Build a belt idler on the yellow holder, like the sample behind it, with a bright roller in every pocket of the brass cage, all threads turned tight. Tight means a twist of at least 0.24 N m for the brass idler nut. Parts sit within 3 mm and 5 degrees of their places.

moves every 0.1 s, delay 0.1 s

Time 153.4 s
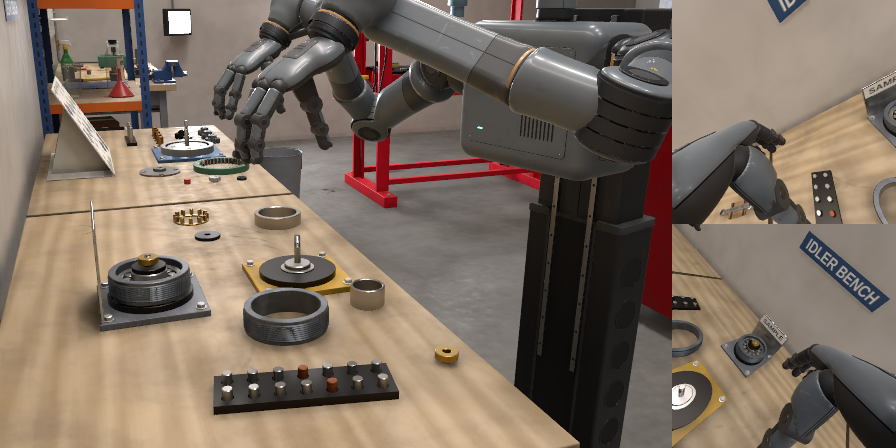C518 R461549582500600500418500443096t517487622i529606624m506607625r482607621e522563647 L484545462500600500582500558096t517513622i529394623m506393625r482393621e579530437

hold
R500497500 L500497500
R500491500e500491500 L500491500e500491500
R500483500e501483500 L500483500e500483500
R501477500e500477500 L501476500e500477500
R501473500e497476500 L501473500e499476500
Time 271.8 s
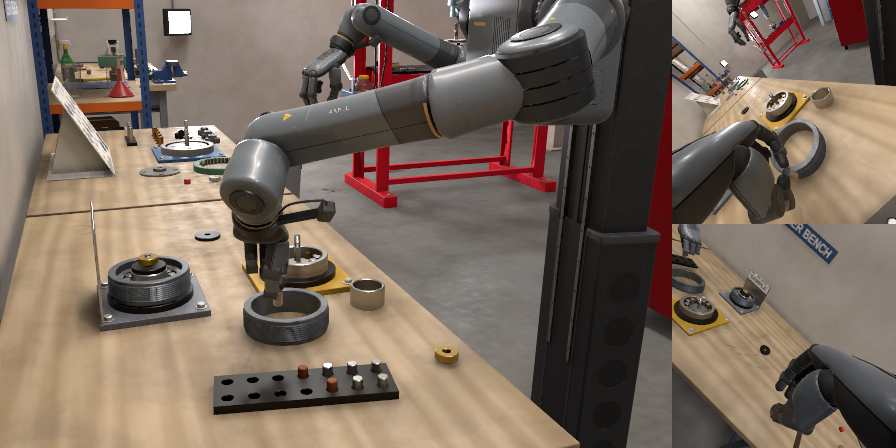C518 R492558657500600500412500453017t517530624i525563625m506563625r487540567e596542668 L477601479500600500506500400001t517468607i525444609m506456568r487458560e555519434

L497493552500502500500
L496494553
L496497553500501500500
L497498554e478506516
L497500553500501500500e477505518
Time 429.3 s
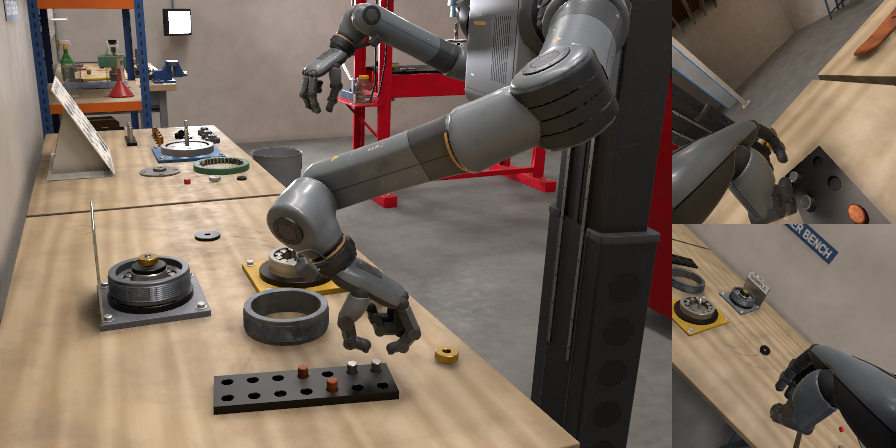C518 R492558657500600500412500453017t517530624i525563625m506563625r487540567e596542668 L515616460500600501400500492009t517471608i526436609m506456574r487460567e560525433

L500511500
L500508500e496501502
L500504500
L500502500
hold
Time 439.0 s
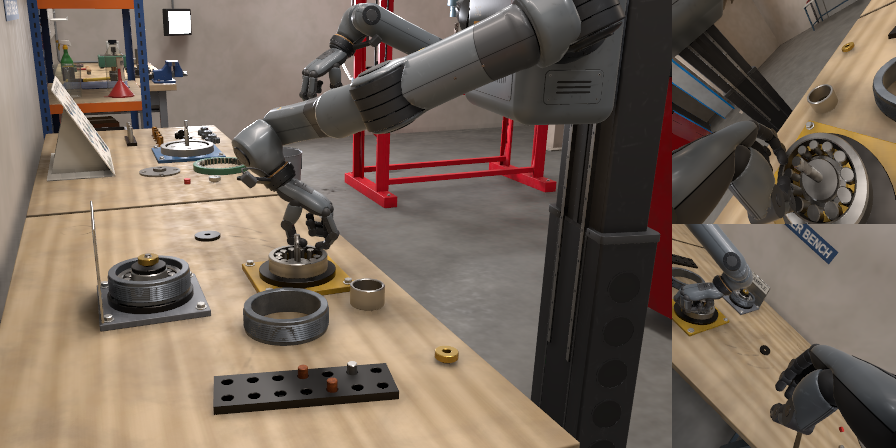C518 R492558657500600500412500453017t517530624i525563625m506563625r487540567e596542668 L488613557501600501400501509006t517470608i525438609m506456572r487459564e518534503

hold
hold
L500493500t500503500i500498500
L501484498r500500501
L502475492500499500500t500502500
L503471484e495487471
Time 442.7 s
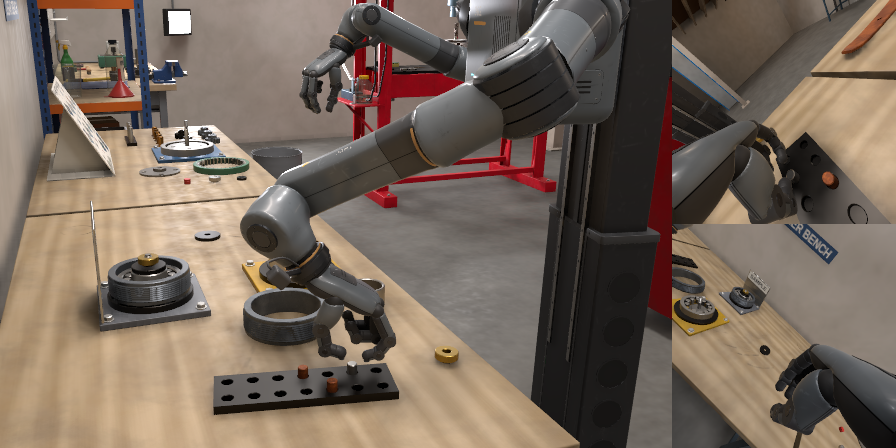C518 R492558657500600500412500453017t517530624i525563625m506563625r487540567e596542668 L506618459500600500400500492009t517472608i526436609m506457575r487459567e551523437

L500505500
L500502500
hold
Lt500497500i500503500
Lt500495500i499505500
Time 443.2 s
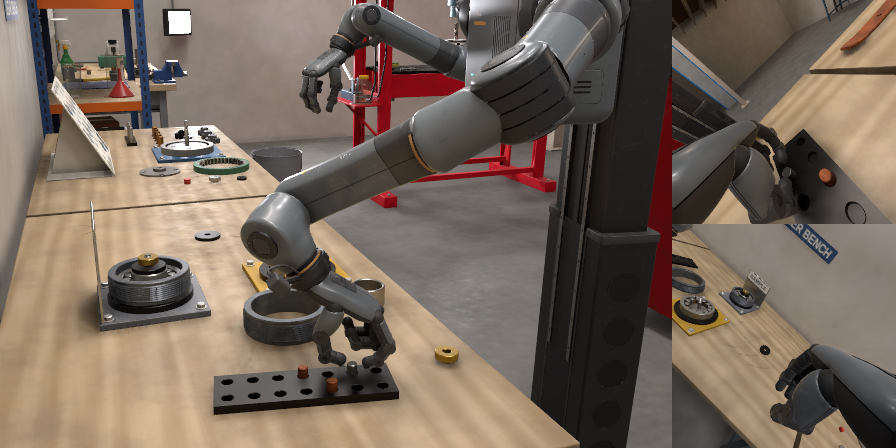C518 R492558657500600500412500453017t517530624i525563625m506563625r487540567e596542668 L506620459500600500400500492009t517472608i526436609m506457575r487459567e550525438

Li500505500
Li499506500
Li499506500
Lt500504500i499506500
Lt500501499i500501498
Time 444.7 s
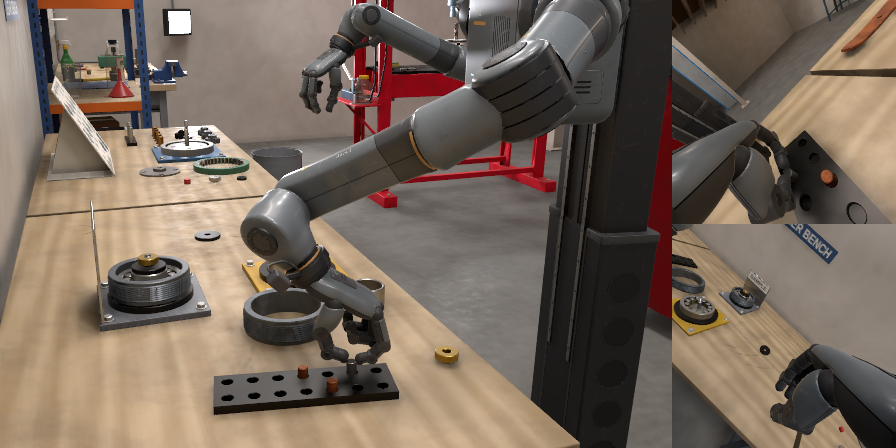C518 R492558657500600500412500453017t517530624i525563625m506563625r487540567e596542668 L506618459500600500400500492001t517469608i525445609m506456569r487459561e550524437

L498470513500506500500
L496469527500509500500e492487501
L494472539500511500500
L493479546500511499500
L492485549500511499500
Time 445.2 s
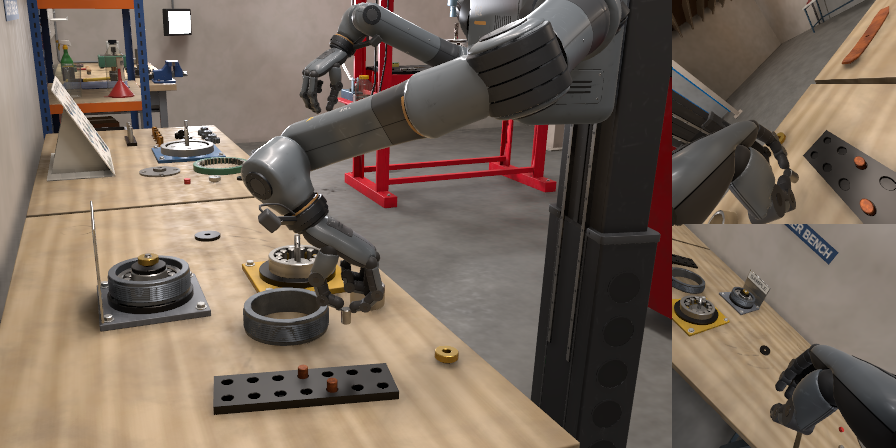C518 R492558657500600500412500453017t517530624i525563625m506563625r487540567e596542668 L504603472500600500400500506001t517469608i525445609m506456569r487459561e548518437

L492489550500512500500
L492491551500512500500
L492493551500511500500e469500528
L492495551500511500500e467495532
L491496552500512500500e466491537
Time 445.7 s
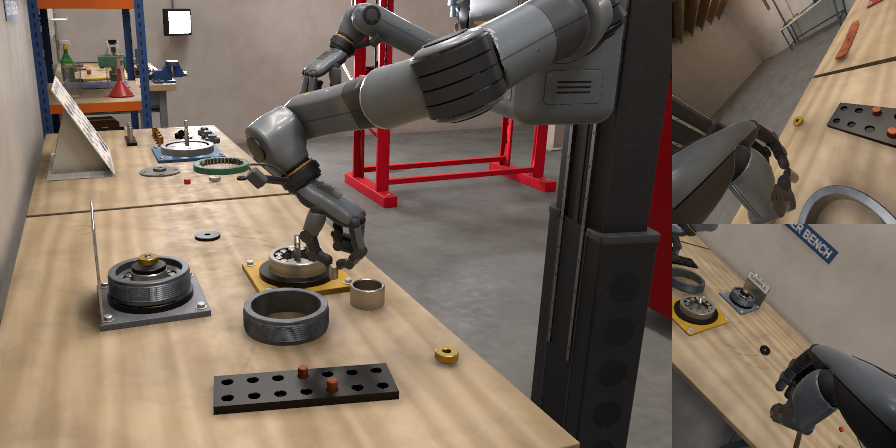C518 R492558657500600500412500453017t517530624i525563625m506563625r487540567e596542668 L500598499500600500404500527001t517469608i525445609m506456569r487459561e534521449

L492499551501512500500e470494539
L492500552501512500500e473500544
L493501552500511500500e476499547
L492502551500511501500e479496549
L492504551501512501500e484500550
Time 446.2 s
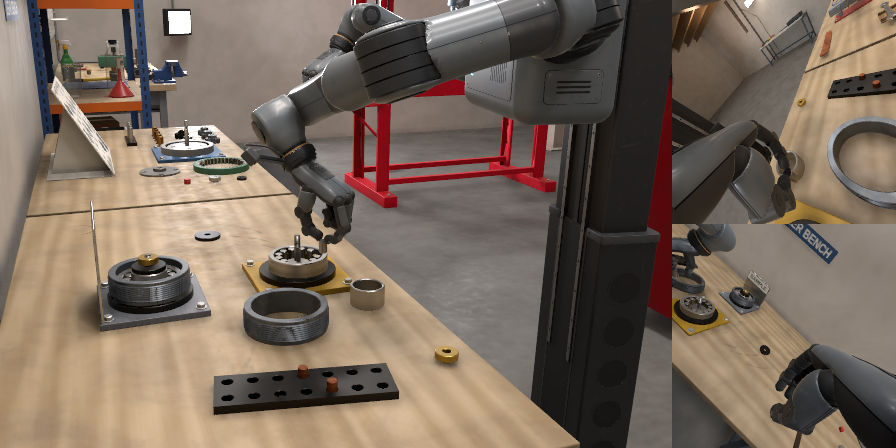C518 R492558657500600500412500453017t517530624i525563625m506563625r487540567e596542668 L495598527501600500412501547001t517469608i525445609m506456569r487459561e518519471

L493507548501511500500e490506549
L493508545500510500500e495508549
L494510535500508501500e499508541
L496511525501506501500i500504498m500500499
L498512513501504501500t500496499r500499499
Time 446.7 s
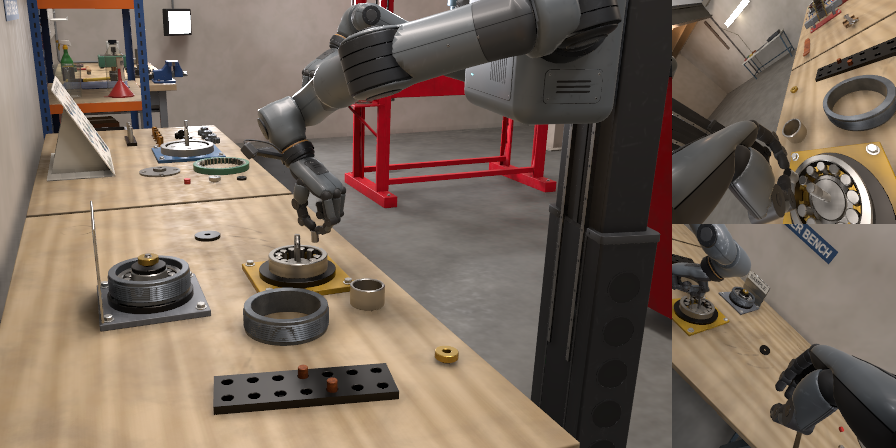C518 R492558657500600500412500453017t517530624i525563625m506563625r487540567e596542668 L492602549501600499421501562001t517469608i525445609m506456569r487459561e514522498

L499512504m500500498
L500508500
Lt501497499i500503498
Lm500500501
hold
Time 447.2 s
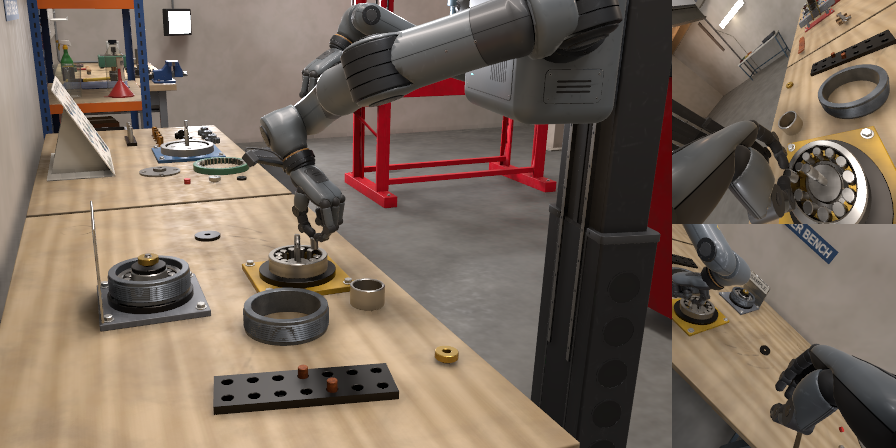C518 R492558657500600500412500453017t517530624i525563625m506563625r487540567e596542668 L491607553500600500424500564001t517469608i525445609m506456567r487458561e515524503

L500500500500500499500
L499502499501500496500
L498503499503500494500
L498504499503500494500
L499505499502500495500
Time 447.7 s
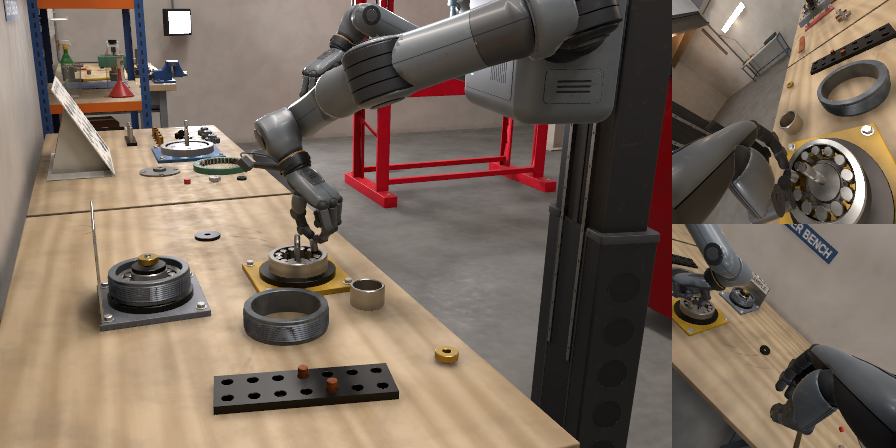C518 R492558657500600500412500453017t517530624i525563625m506563625r487540567e596542668 L491608552506600503424503564001t517469608i525446609m506456568r487458561e515525504

L502505500501500497500
L503504501
L503504501
L501503500
L500503500
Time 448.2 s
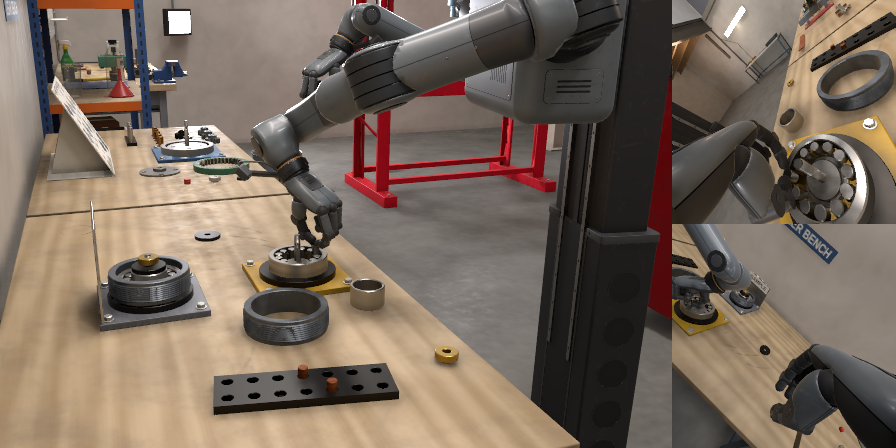C518 R492558657500600500412500453017t517530624i525563625m506563625r487540567e596542668 L492610553510599504424505564001t517469608i525446609m506456568r487458561e516527505

L500503500
L500503500499500501500
L501503500499500503500
L501503501499500504500
L501504500498500505500
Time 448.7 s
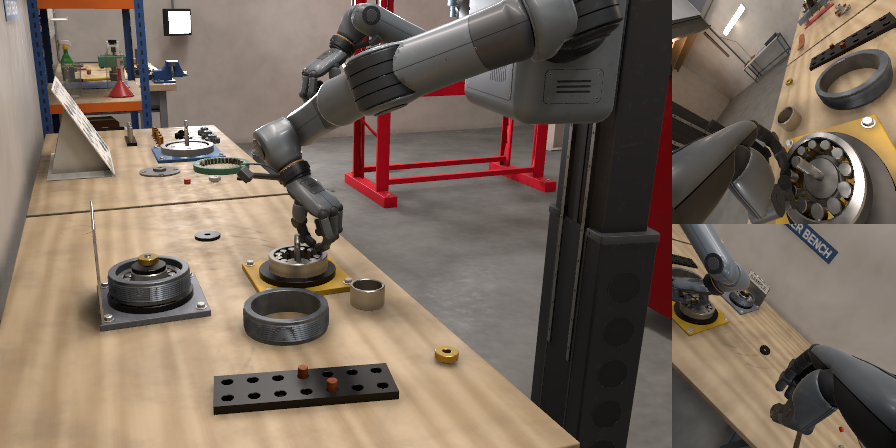C518 R492558657500600500412500453017t517530624i525563625m506563625r487540567e596542668 L492612553507600503424504564001t517469608i525446609m506456568r487458561e516528505

hold
hold
hold
Lt500498499i500501499
Lt500499500i500501500
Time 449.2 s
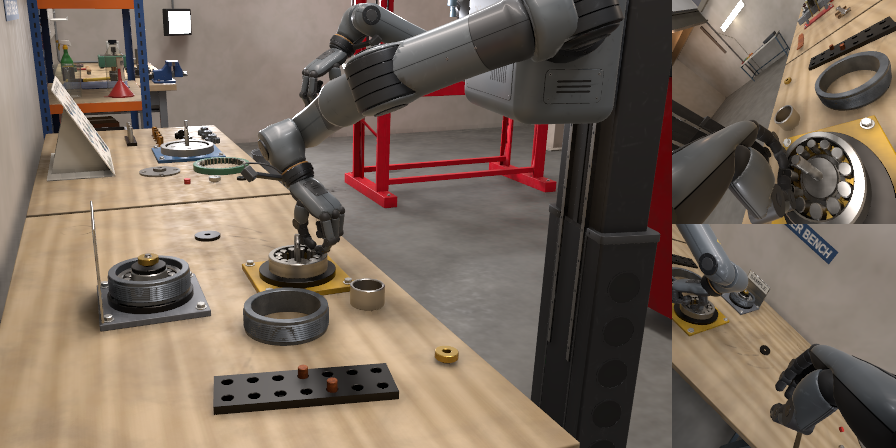C518 R492558657500600500412500453017t517530624i525563625m506563625r487540567e596542668 L492613553504600501424502564001t517469608i525446609m506456568r487458561e516528505

Lt500501500i500499500
Lt500502500i500498500
Lt500503500i500497500
Lt500503500i500493500m500500503r500501503
Lt500500499m500500504r500501504
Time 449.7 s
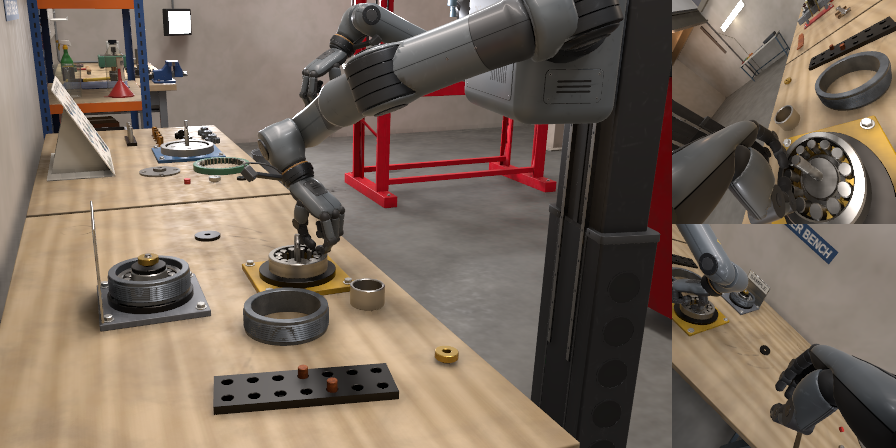C518 R492558657500600500412500453017t517530624i525563625m506563625r487540567e596542668 L492613553504600501424502564004t517470608i525444609m506456568r487458561e516528505

Lm500500505r500501504
Lt500498499r500500503
Lm500500502r500500502
hold
hold
L501492500m500500501
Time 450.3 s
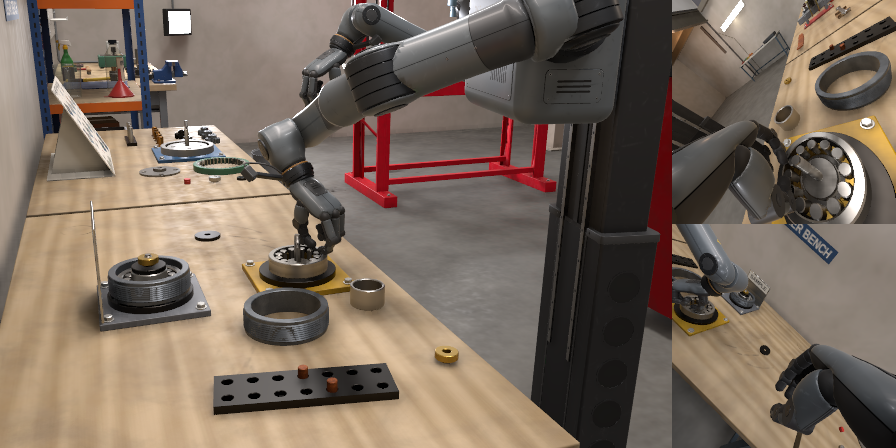C518 R492558657500600500412500453017t517530624i525563625m506563625r487540567e596542668 L492613553504600501424502564006t517470607i525438609m506457574r487459566e516528505

L501483500499500501500
L500473500e493483492
L500466500499500501500e492478492
L500467499e493476492
L500473500499500500500e495476496
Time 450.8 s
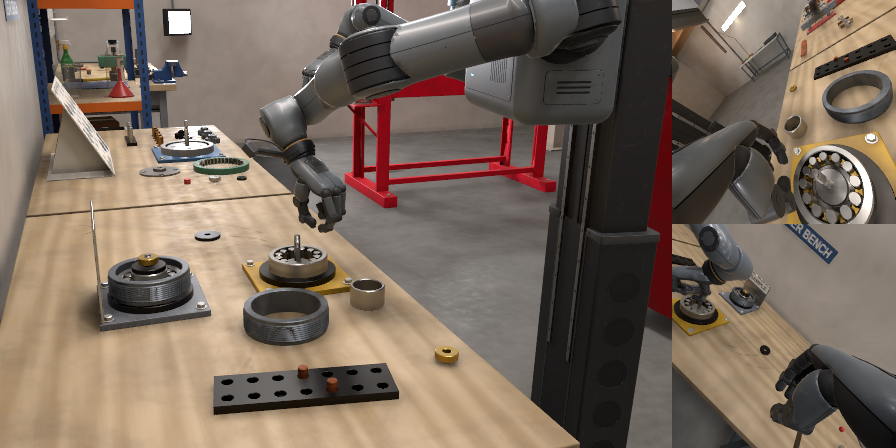C518 R492558657500600500412500453017t517530624i525563625m506563625r487540567e596542668 L492602553502600500423501564006t517470607i525438609m506457575r487459566e514522502

L500484500499500500500e497484499
hold
hold
hold
Lt500501501i500499502
Lt500506508i501490510m500499511
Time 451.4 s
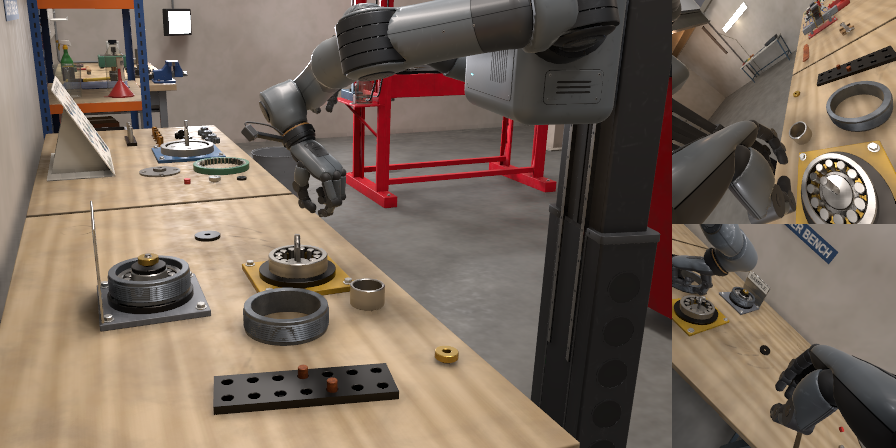C518 R492558657500600500412500453017t517530624i525563625m506563625r487540567e596542668 L492595553502600499423502564006t517470607i525438609m506457575r487459566e512515501

Lt500519515i502474516m500485534
Lt500535514i503463512m500462546
Lt501533507i503469503m500442535
Lt501522500i501485498m500456515
Lt500511498i501494498m500473501
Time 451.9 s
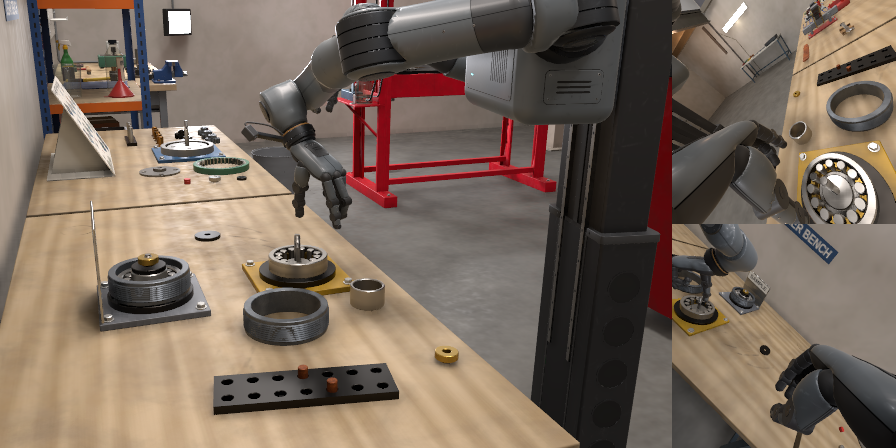C518 R492558657500600500412500453017t517530624i525563625m506563625r487540567e596542668 L492595553502600499424502564075t517502624i528400625m506421623r487459566e512515501

Lm500488499
Lm500494500
hold
L501496500t500495501i499510501m500508500
L501488500t500490502i498516502m500512500
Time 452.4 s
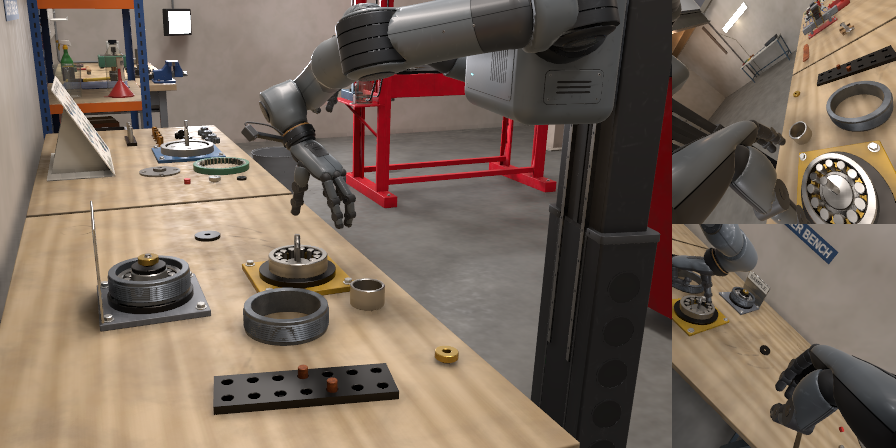C518 R492558657500600500412500453017t517530624i525563625m506563625r487540567e596542668 L492595553502600499424502564096t517513622i529395623m506393625r487459566e512515501

L504481493500497500500t500489501i499514501m500512500e497484489
L512478482500492500500i499505500m500510500e497473475
L520482470500487500500t500496500i500502500m500505500e500475461
L527489460500485500500t500495500m500503500e506483449
L531499455500484500500t500495501i500503500e512491444
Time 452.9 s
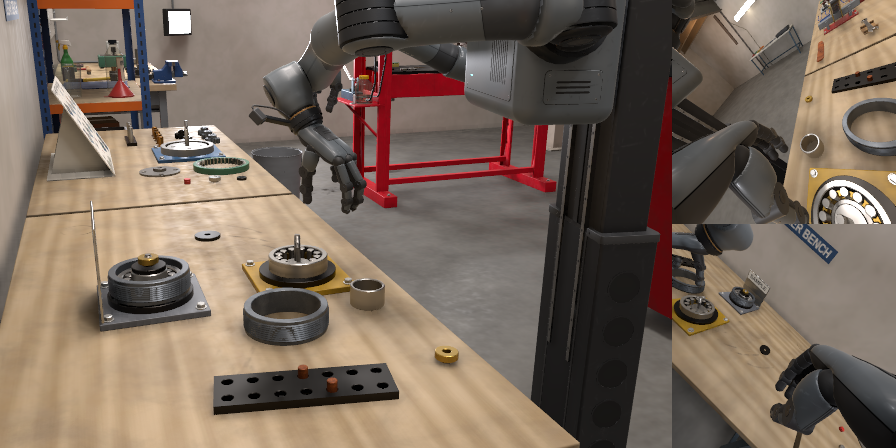C518 R492558657500600500412500453017t517530624i525563625m506563625r487540567e596542668 L498585544501600500416501554074t517500623i528410625m506409625r487459566e511506490

L531509455500483500500t500498500i500501500m500501500e517498445
L528521460500483499500t500498500m500502500
L523531468500484499500t500495500i500501500m500503500r500500498
L517535477500485500500t499500500i500499500m500501500r500500501
L509533488500489500500t500501500m500499500
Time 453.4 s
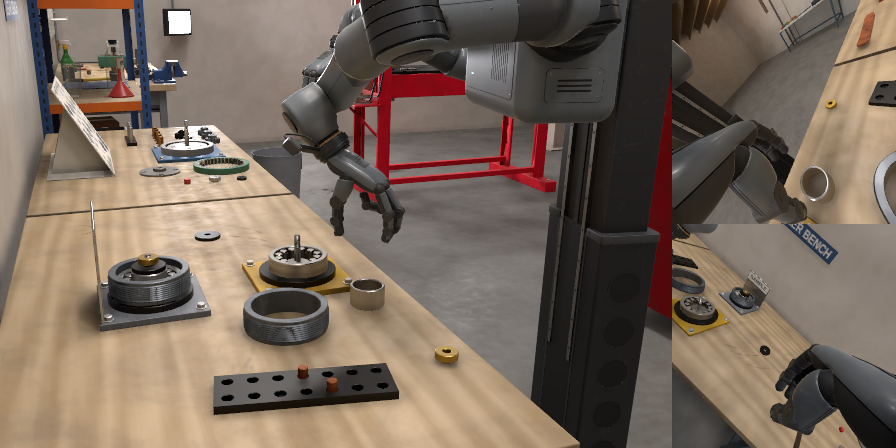C518 R492558657500600500412500453017t517530624i525563625m506563625r487540567e596541667 L512595524500600500404500526066t517494624i527412625m506412625r487459565e519506465

L503527495500493500500
L501520499
L500512500
hold
hold
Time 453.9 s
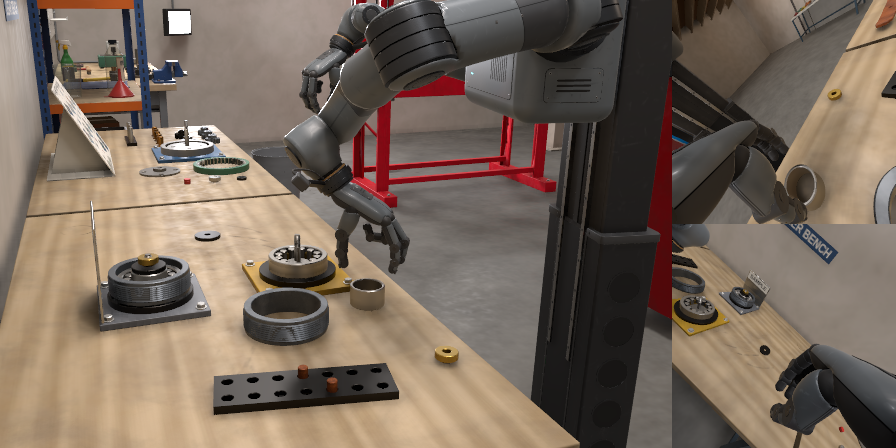C518 R492558657500600500412500453017t517530624i525563625m506563625r487540567e596541667 L514606522500600500402500518069t517496624i527411625m506411625r487459567e522513462

hold
L501511500
L501521501
L501524501
L500519501
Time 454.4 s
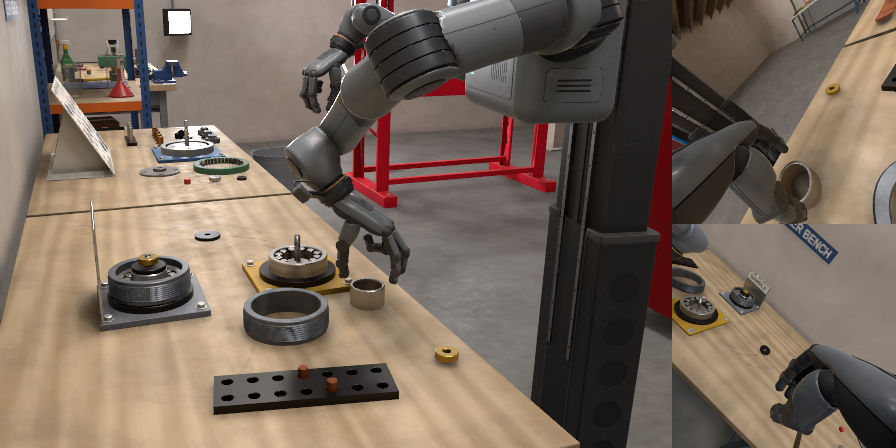C518 R492558657500600500412500453017t517530624i525563625m506563625r487540567e596541667 L514611522500600500402500518069t517496624i527411625m506411625r487459567e522516463

L501514500
L501508500
hold
hold
L499500500t500498500i500502500m500503500
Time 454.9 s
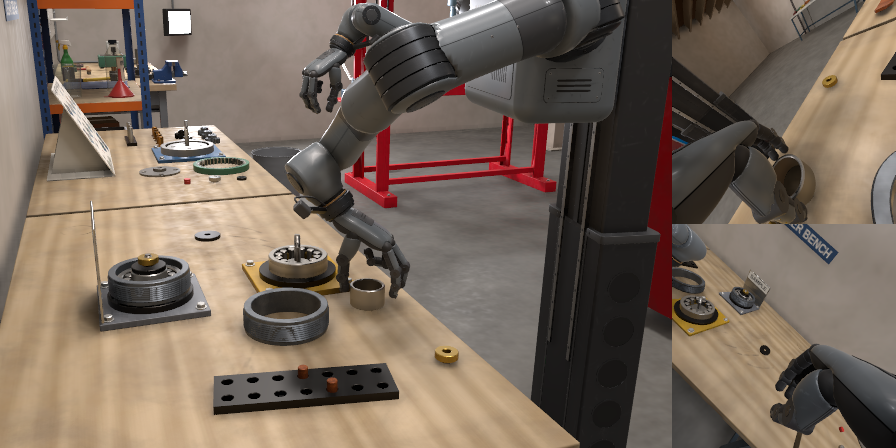C518 R492558657500600500412500453017t517530624i525563625m506563625r487540567e596541667 L514617522500600500402500518069t517496624i527411625m506411625r487459567e522521465

Lt500496500i500504500m500505500
L500500500m500505500
Lt500496500i500504500m500505500
Lt500496500i500504500m500505500
Lt500501500i500504500m500505500
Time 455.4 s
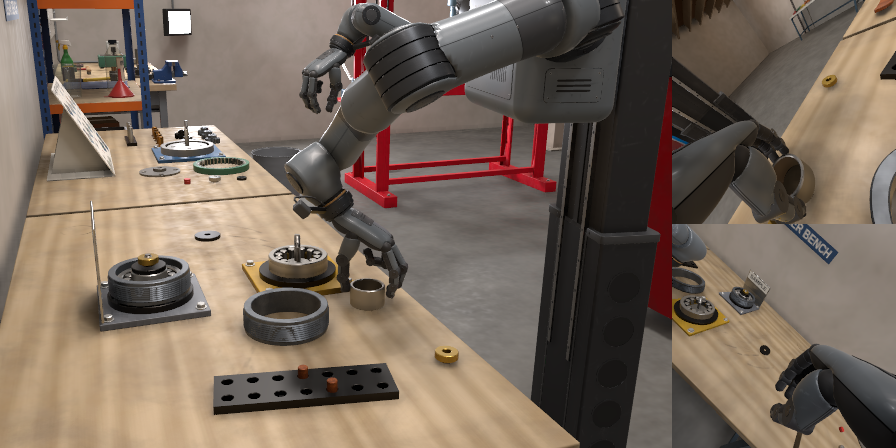C518 R492558657500600500412500453017t517530624i525563625m506563625r487540567e596541667 L514617522500600500402500518060t517493624i527415625m506417625r487459567e522521465

Li500505500m500505500
Li500505500m500501500
Li500505500m500499500
Lt500499500i500501500m500501500
Lt500491500i500504500m500505499r500500498
Lt501482499i499507499m500509498r500500497
Lt501478498i499511498m500511497
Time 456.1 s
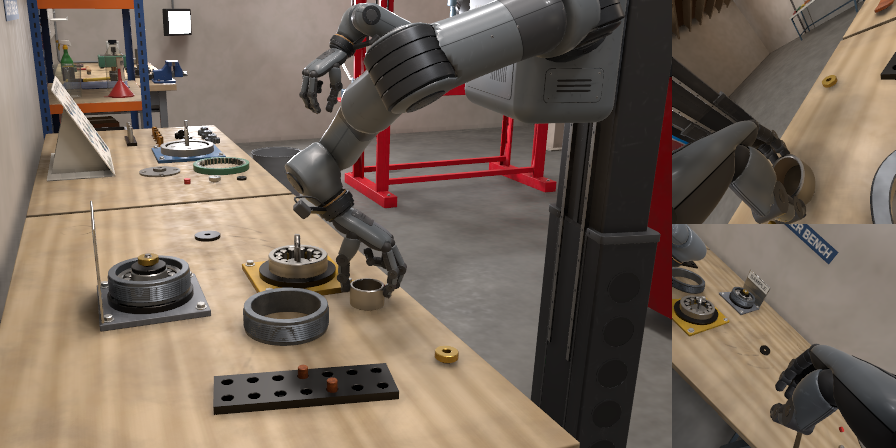C518 R492558657500600500412500453017t517530624i525563625m506563625r487540567e596541667 L514617522500600500402500518055t517492624i526421625m506421625r487459566e522521465

Lr500500497
Lt501478497i499512498m500512497r500500497
Lr500500497
Lr500500497
L500498500
L500493500t502478498r500499497
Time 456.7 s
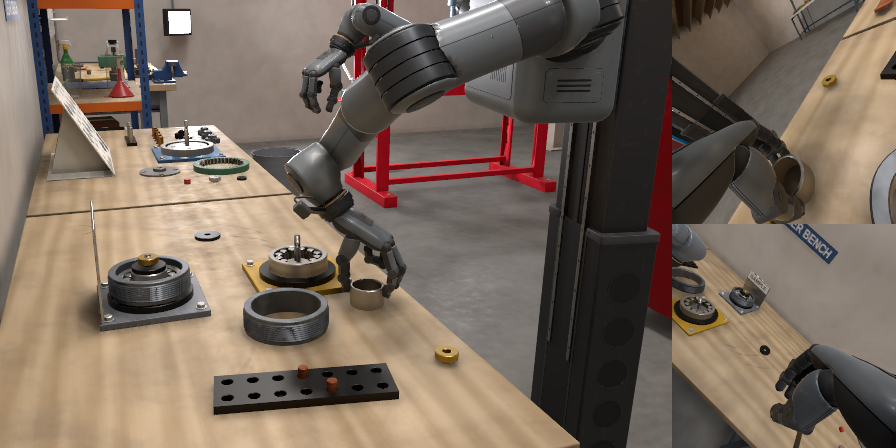C518 R492558657500600500412500453017t517530624i525563625m506563625r487540567e596541667 L514617522500600500402500518053t516491623i526422625m506422624r487459561e522521465

L500485500500499500500
L500476501500497500500
L498468502500495500500m500511498r500499498
L493460506500491500500e499478493
L488455511500488499500e498478496
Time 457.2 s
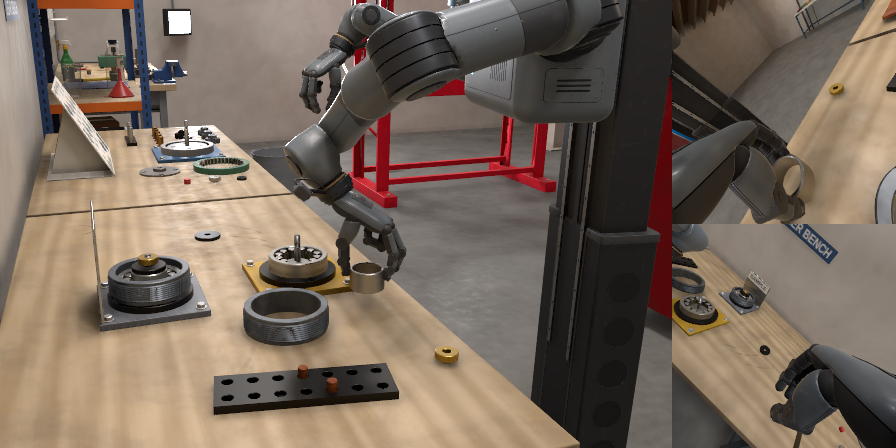C518 R492558657500600500412500453017t517530624i525563625m506563625r487540567e596541667 L513608522500600500401500514053t516492624i526422625m506422624r487458558e522516462

L480457517500487499500e496482502
L473463523500487500500e492487511
L467473529500487500500e488492520
L464483532500487499500e486500528
L461493534500487500500e486506533
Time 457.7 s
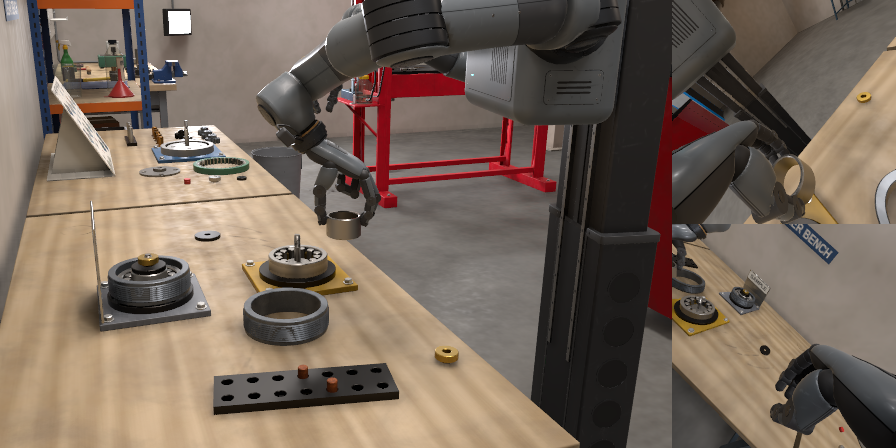C518 R492558657500600500412500453017t517530624i525563625m506563625r487540567e596542668 L502588532500600500400500490053t517491624i526422625m506422625r486458556e519507465

L462503534500487500500e487510537
L467515529500488501500e490514536
L474523522501489501500e495517529
L485528512e498517521
L495527503500498501500
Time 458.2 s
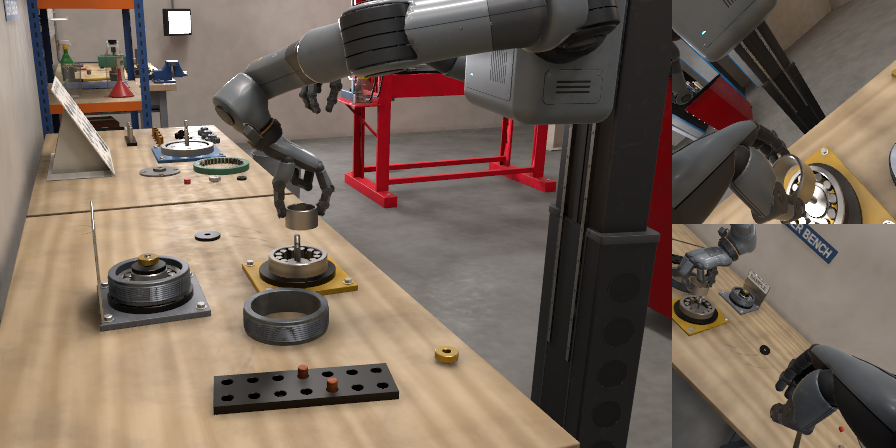C518 R492558657500600500412500453017t517530624i525563625m506563625r487540567e596542668 L483592549501600500405501468053t517491624i526422625m506422625r486458556e513513484

L500521500
L501515499
L501508499
hold
hold
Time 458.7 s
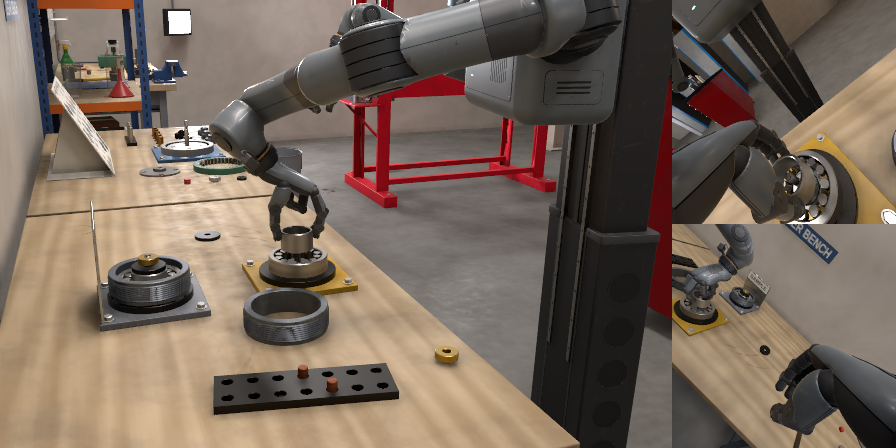C518 R492558657500600500412500453017t517530624i525563625m506563625r487540567e596542668 L482602549501600500406501466053t517491624i526422625m506422625r486458556e514519488

hold
L500500499t503477497
L501502499
L501503499
L501504500
L500505500
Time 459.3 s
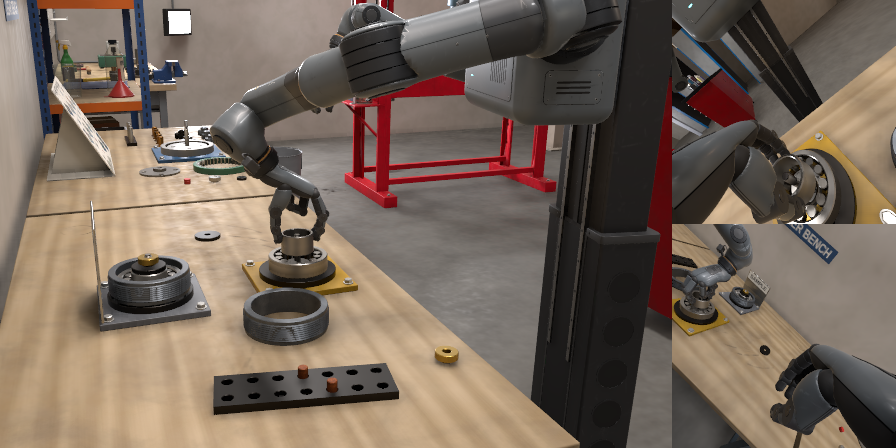C518 R492558657500600500412500453017t517530624i525563625m506563625r487540567e596542668 L482603549500600500406500466053t518491624i526422625m506422625r486458556e514520488

L500505500
L500505500
L500505500
L500505500
L500506499
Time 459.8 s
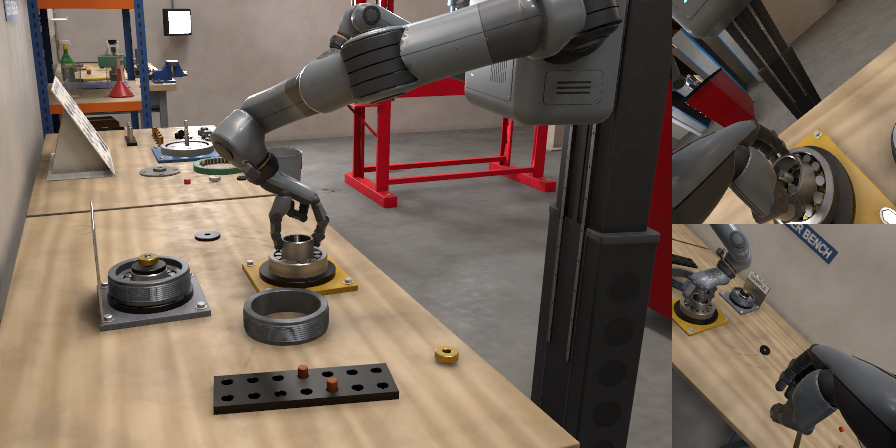C518 R492558657500600500412500453017t517530624i525563625m506563625r487540567e596542668 L482606549500600500406500466053t518491624i526422625m506422625r486458556e514522489

L500505500
L500505500
L500505500
L500505500
L500505500
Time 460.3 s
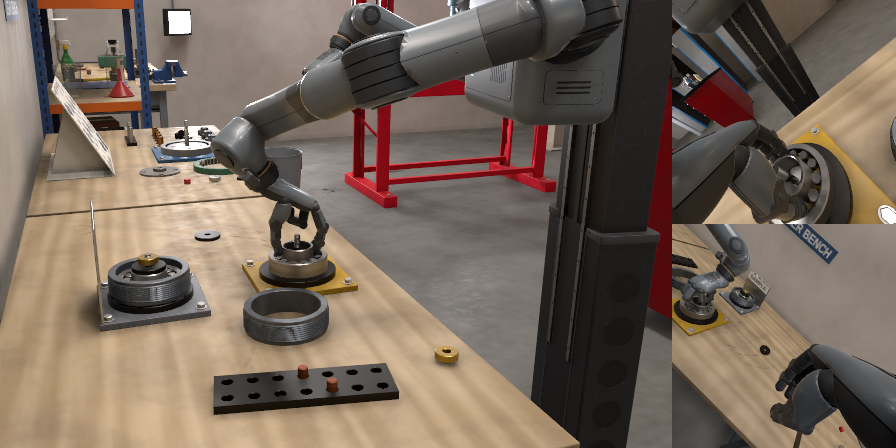C518 R492558657500600500412500453017t517530624i525563625m506563625r487540567e596542668 L482609549501600500406501466053t518491624i526422625m506422625r486458556e515524490

L500499500
Lt501478497
hold
hold
hold
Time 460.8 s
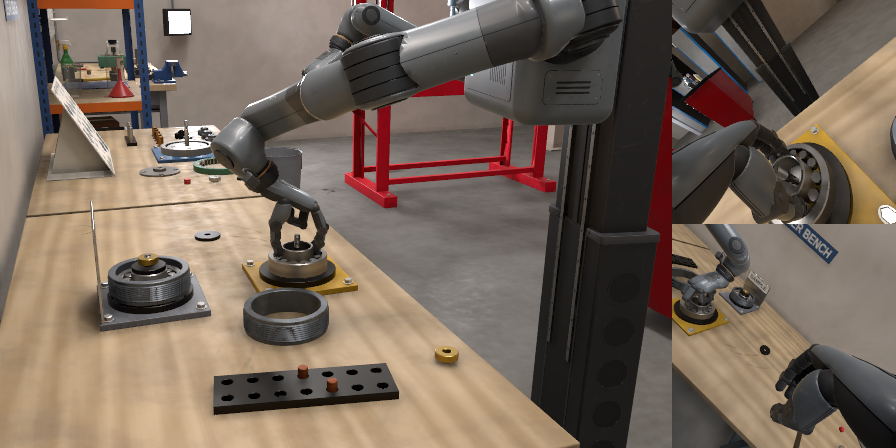C518 R492558657500600500412500453017t517530624i525563625m506563625r487540567e596542668 L482609549501600500406501466053t518491623i526422625m506422625r486458556e515524490

hold
Lt500481499i499510499m500510498
L500498500t500492500i500504500m500504499
Lt500501500i500499500m500499500
hold
Lt500501500i500498500m500498500
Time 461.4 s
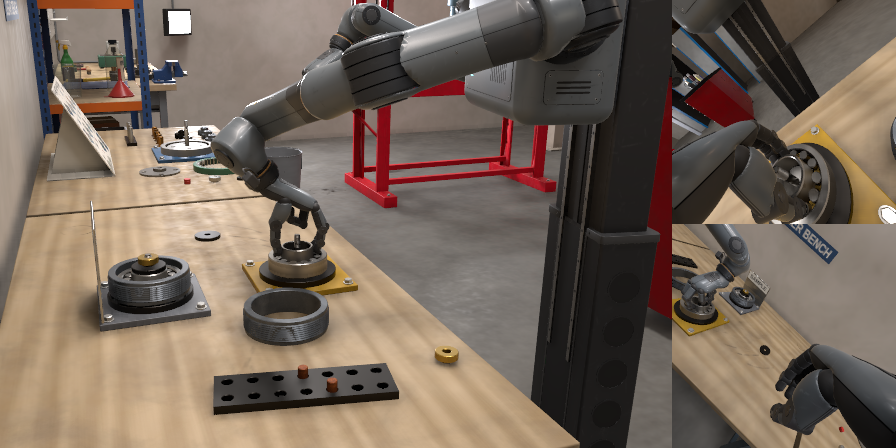C518 R492558657500600500412500453017t517530624i525563625m506563625r487540567e596542668 L482609549500600500406501466056t517493623i527420625m506421625r486458556e515524490

Lt500502500i500498500m500498500
L500500499t500504500i500496500m500496500
L500499499t500503500
L500493500t500499500i500497500m500495500r500501503
L501485499500500501500t500495500i500503500m500503500r500502510
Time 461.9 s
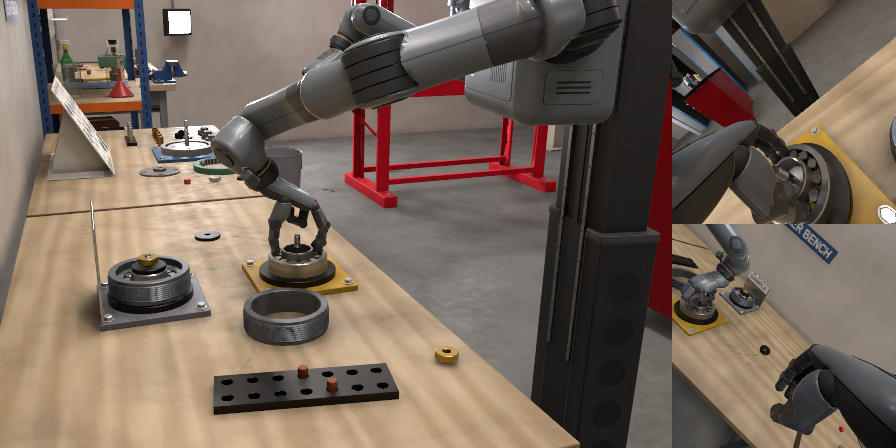C518 R492558657500600500412500453017t517530624i525563625m506563625r487540567e596542668 L482608549500600500406500466063t517497623i527416625m506417625r486458556e515524490

L503476493499500503500t500490500i499509500m500510500
L505471485498500505500t500487500i499512500m500512500
L509473472497500508500t500488500i499511500m500511500e505471459
L513478459497500509500t500489500i499505500m500506500r500500501e512470450
L515486453497500510500t500499500m500502500e518476450
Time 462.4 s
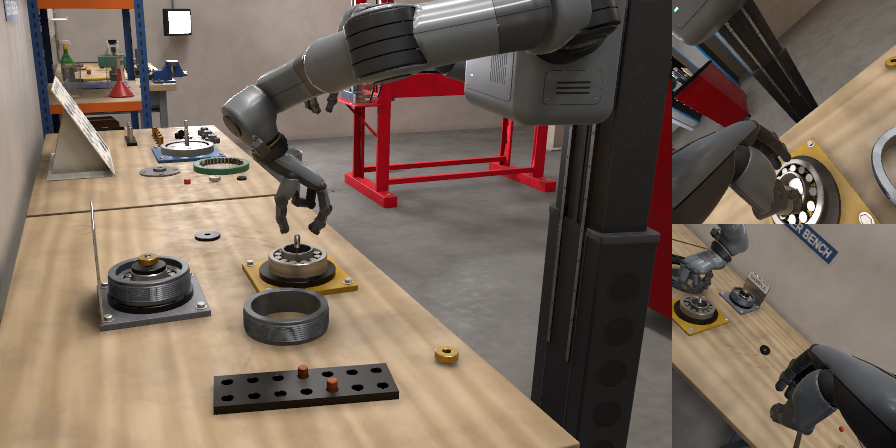C518 R492558657500600500412500453017t517530624i525563625m506563625r487540567e596542668 L485596540490599497406489467037t517482624i526429625m506429625r487460566e515514477

L515494450496500510500t500494499i500505499m500505498r500500499e522481454
L515501450496500510500t500498500i500502500m500501500r500501500e524483459
L515507451496500510500t500499500r500500501
L514515455496500510500t500494499i500503499m500502499r500500499
L513521461496500509500t500499500i500499500m500499500r500499500
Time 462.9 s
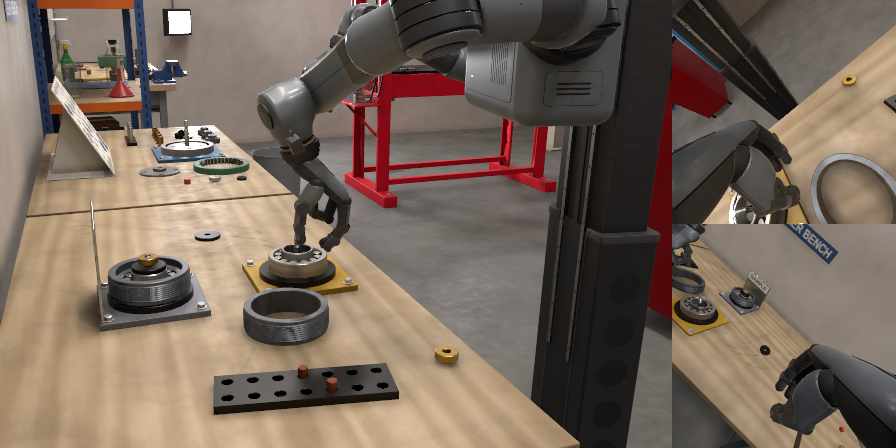C518 R492558657500600500412500453017t517530624i525563625m506563625r487540567e596542668 L492595514471595491410469468029t517477623i525431625m506432625r487460567e527503453

L509524474497500507500t500499500i500499500
L505524486498500505500r500500501
L501520495
L500515499
L500508501
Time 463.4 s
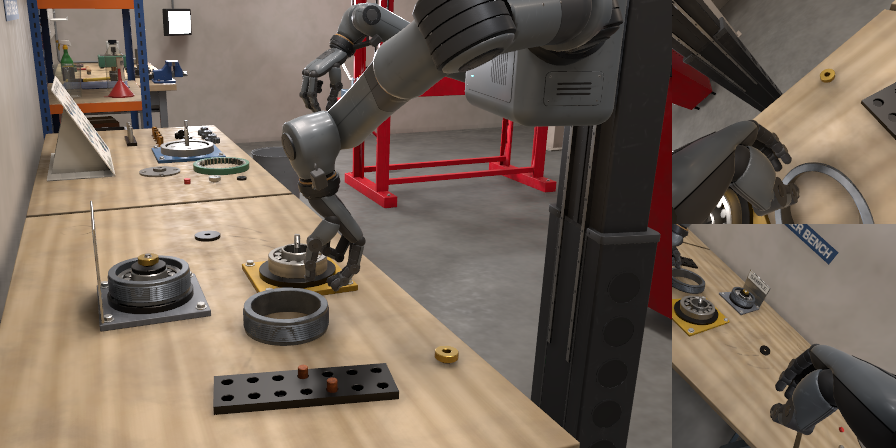C518 R492558657500600500412500453017t517530624i525563625m506563625r487540567e596542668 L495606504462592487414460469028t517475623i526431624m506431624r487460567e534506445

hold
hold
hold
L500509500e497501503
L501519501
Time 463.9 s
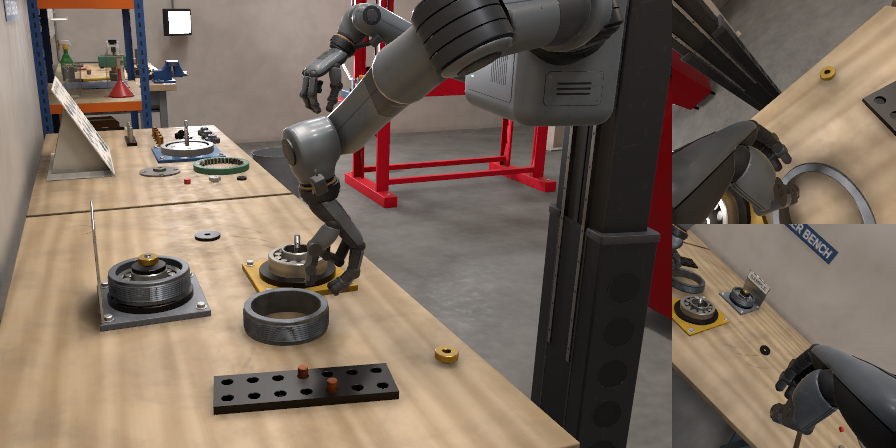C518 R492558657500600500412500453017t517530624i525563625m506563625r487540567e596542668 L495608504462592487414460469028t517475623i526431624m506431624r487460567e534508446

L501522501
L500518500
L501513500
L501508500
hold
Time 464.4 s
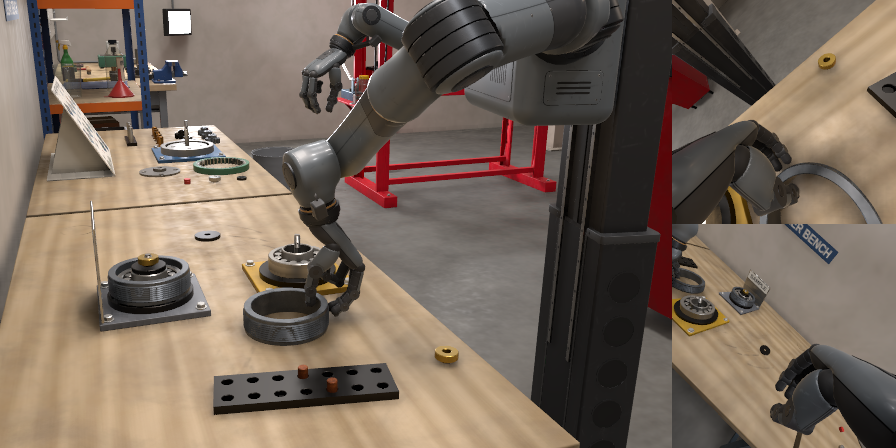C518 R492558657500600500412500453017t517530624i525563625m506563625r487540567e596542668 L495617505462592487414460469028t517475623i526431624m506431624r487460567e532512448

L500501500
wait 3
L500501500
L500503500
L500504500
L500503500
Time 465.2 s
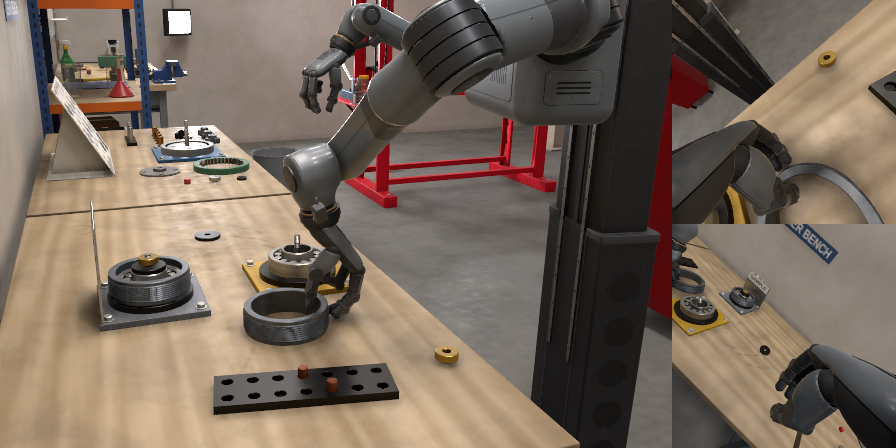C518 R492558657500600500412500453017t517530624i525563625m506563625r487540567e596542668 L495618505462592487414460469028t517475623i526431624m506431624r487460567e532513449

L500503500
L500503500
L500503500
L500504500
L500500500i500498501
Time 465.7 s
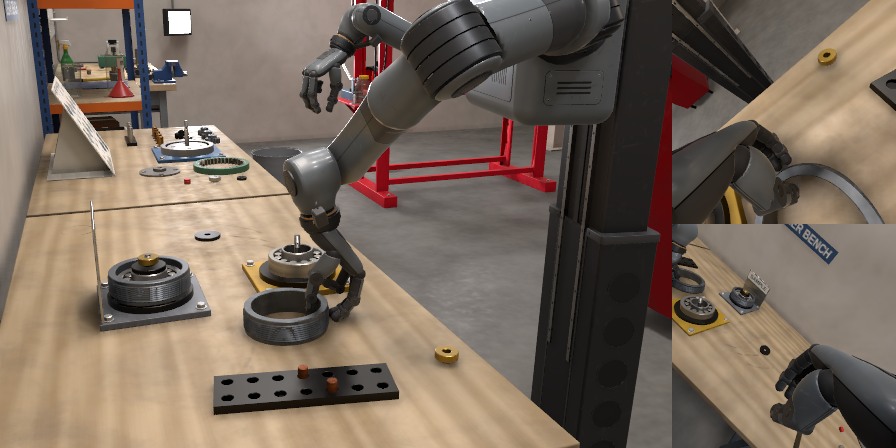C518 R492558657500600500412500453017t517530624i525563625m506563625r487540567e596542668 L495620505462592487414460469027t517475623i525432624m506431624r487460567e532514449

hold
Li500497501
hold
hold
Li500497500
